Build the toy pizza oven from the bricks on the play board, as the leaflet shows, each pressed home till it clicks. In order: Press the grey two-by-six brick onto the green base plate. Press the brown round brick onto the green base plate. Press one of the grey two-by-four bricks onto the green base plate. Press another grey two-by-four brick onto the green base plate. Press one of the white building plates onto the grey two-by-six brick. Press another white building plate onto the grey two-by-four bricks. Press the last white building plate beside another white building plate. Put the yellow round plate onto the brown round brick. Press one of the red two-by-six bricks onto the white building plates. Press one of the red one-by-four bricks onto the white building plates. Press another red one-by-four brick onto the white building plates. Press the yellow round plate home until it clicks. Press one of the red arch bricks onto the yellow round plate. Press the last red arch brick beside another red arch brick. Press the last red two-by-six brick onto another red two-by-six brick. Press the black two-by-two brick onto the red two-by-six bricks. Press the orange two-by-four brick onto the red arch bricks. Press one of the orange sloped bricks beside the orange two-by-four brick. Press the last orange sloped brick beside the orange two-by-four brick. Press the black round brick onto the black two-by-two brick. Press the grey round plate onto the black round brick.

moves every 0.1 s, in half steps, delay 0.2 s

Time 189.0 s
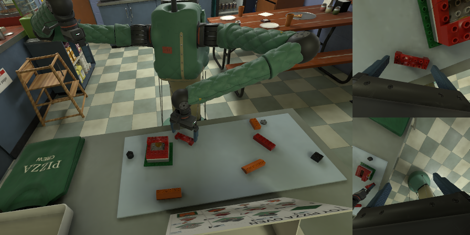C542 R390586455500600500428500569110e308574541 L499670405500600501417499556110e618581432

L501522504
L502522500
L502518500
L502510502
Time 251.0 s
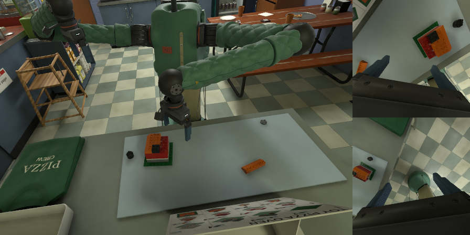C542 R390587456500600500428500569110e308574541 L494636379499600500430499571110e609571430

L589530482500462500500e549522522
L591532483500460500500e550524524
L589532482500462500500e546524523
L589536482500462500500e543524522
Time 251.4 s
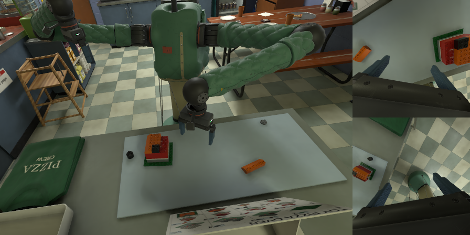C542 R390586455500600500428500569110e308574542 L513642375499600500412499548110e622575436

L587536482500462500500
L587536482500460500500
L587536484500460500500
L587538484500460500500e534522523
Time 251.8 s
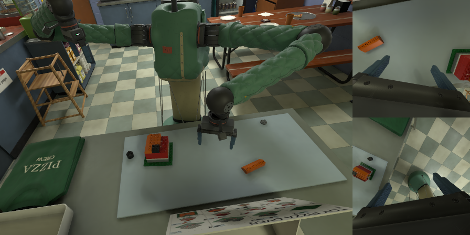C542 R390586455500600500428500569110e308574542 L531650370499600500402499522110e634579443

L585538484500462500500e527516519
L583538483500462498500
L583540483500462498500
L580538485500462500500
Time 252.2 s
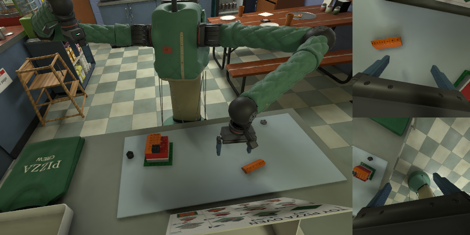C542 R390586455500600500428500569110e308574541 L549658367499600500400499493110e643583449

L572534487498466500500
L557530490498474500500
L536520493500482500500e502508500
L521512496500490500500
